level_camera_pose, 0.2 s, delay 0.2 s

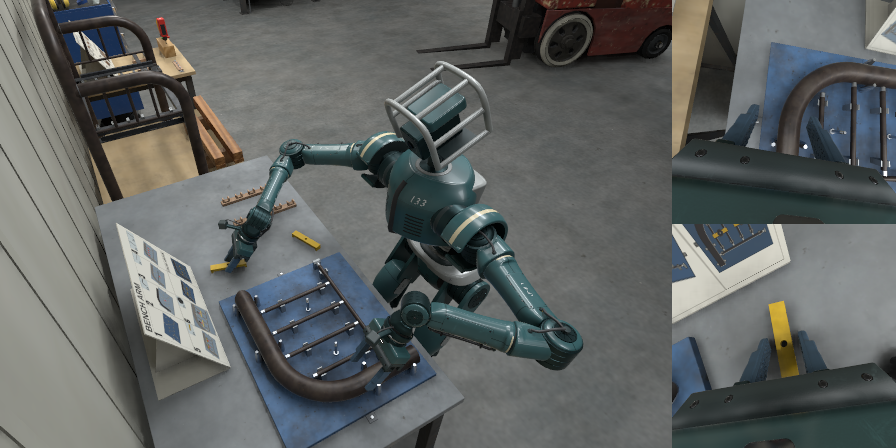R -365 1080 1018, -56 82 -14, -24 0 97, 39. L 52 949 551, -51 83 -21, -40 -1 92, 68. Base. Camera 1100, -1 67 75, 100 1 0
R409770504444582486476500597039 L513737388449583479460499592068 B500500500

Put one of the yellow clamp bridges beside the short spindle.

R409770504444582486476500597000
